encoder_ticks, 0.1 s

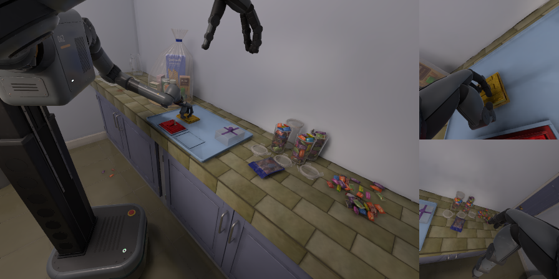R joints 81 79 -44 97 -98 88 -143, 566 -205 1292, 1 0 -100, 100 0 1, 96, tips 17 -11 123, 29 104 124, 6 105 125, -18 105 121. L joints 1 47 -30 98 3 -70 85, 510 398 789, -1 1 -100, -69 -72 0, 4, tips 17 -31 108, 25 -58 110, 6 -45 63, -13 -42 57. Torso joints 716. Base. Camera 423 -712 1345, 19 82 -54, 98 -17 8
2969,2941,1543,3149,930,3047,419,96,17,-11,123,29,104,124,6,105,125,-18,105,121,2057,2583,1711,3169,2083,1257,3013,4,17,-31,108,25,-58,110,6,-45,63,-13,-42,57,716,0,0,2048

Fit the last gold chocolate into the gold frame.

2969,2941,1543,3149,930,3047,419,96,17,-11,123,29,104,124,6,104,125,-18,105,121,2057,2582,1712,3159,2083,1265,3013,0,18,-38,105,25,-51,106,6,-45,63,-13,-41,58,716,0,0,2048
